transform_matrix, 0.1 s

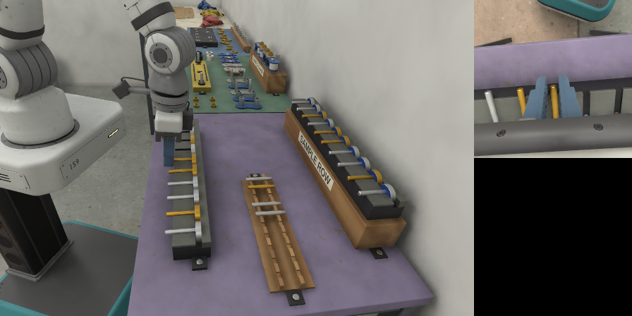R 408 -27 42, -7 -3 -100, -39 92 1, 14. Camera 653 -493 404, -17 81 -57, 97 25 7
matrix: -0.916 -0.394 -0.073 0.408 -0.393 0.919 -0.025 -0.027 0.077 0.005 -0.997 0.042; gripper: 0.014

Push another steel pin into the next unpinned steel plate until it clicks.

matrix: -0.916 -0.394 -0.074 0.409 -0.393 0.919 -0.026 -0.028 0.078 0.006 -0.997 0.052; gripper: 0.022
